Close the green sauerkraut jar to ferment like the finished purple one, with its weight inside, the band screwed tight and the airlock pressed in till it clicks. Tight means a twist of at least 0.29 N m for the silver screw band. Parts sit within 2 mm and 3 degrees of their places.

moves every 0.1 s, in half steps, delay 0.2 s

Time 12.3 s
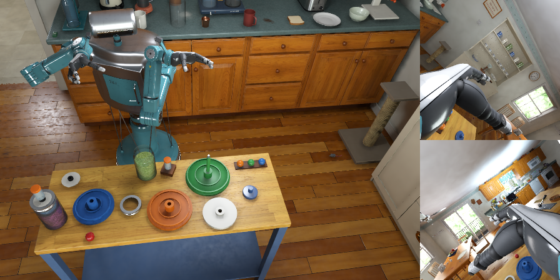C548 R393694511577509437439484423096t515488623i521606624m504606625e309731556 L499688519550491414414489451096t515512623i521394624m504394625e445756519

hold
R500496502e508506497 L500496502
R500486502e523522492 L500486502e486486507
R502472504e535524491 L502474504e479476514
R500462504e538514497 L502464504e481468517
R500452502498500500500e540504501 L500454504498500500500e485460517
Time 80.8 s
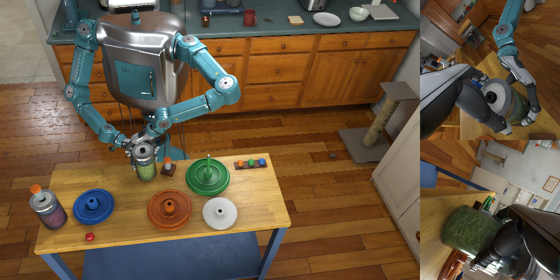C548 R439793479547538420586499550089t515493625i521597626m504598626e351757556 L440771478501600500595499530096t515512623i521394624m504394625e530702500

L500498496498410500500
Rt498521503i499479501m501491500 L500498496498408500500
L500500498498414500500
L500500498498430500500
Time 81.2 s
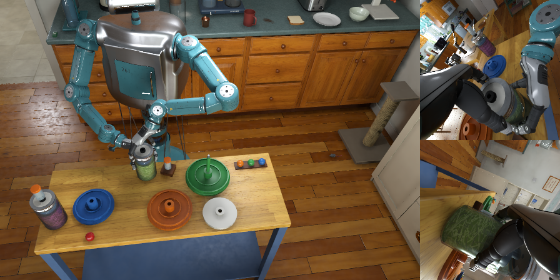C548 R439793479547538420586499550089t515493625i521597626m504598626e351757556 L440771478501600500558499582096t515512623i521394624m504394625e527712500

L500500500500456500500
L500500500500480498500
hold
hold
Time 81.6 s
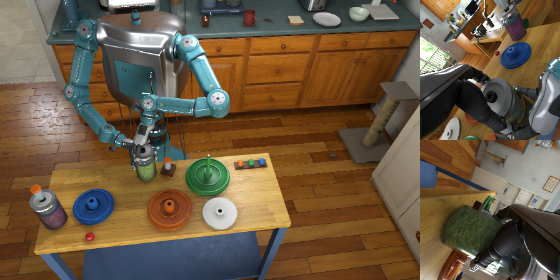C548 R439793479547538420586499550089t515493624i521597626m505598626e351757556 L440770478500600500525500597096t515512623i521394624m504394625e519717497

L500502500
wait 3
Lt500494502i500504501m500502500
L500500500500502500500t500486502i500510501m500508500
Lt500483501i500514501m500512500
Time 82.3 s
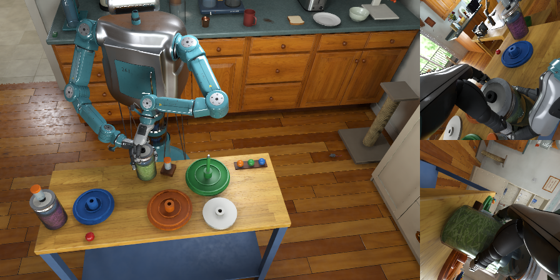C548 R439793479547538420586499550089t515493624i521597626m505598626e351757556 L440771478501600500525500597096t515511623i521396625m504394625e519717497

L500500500500502500500t500487500i500512500m500512500
L500500500500520500500t500499500i500501500m500507500
L500498500500546500500t500492501i499507501m500502500e537478513
L500500500500570500500t499483501i499512502m500504500
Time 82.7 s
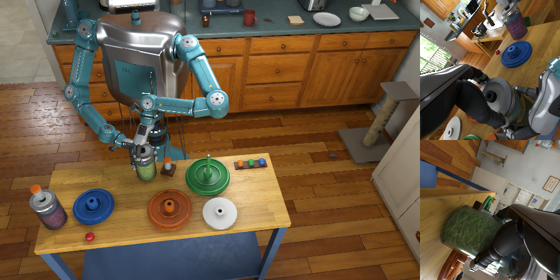C548 R439793479547538420586499550089t515493624i521597626m505598626e351757556 L440771478501600500532500595086t516503624i521402625m504402625e521716498

L500500500500586502500t499476501i500516502m500506500
L500500500502590502500e541458515
L500500500502588500500t501476500i500517501m501508500
L500500500500582500500e502458494
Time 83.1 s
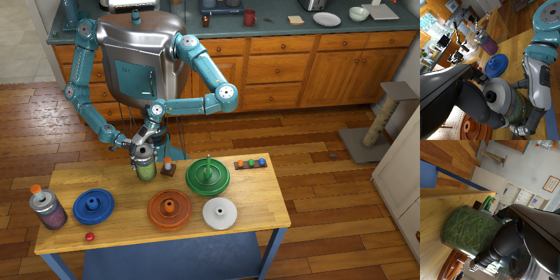C548 R439793479547538420586499550089t515493624i521597626m505598626e351757556 L440771478501600500579499561085t515502624i521403625m504402625e530709501

L500500500500574500500
L500500498500572500500
L500500498502576500500
L498500500502580500500
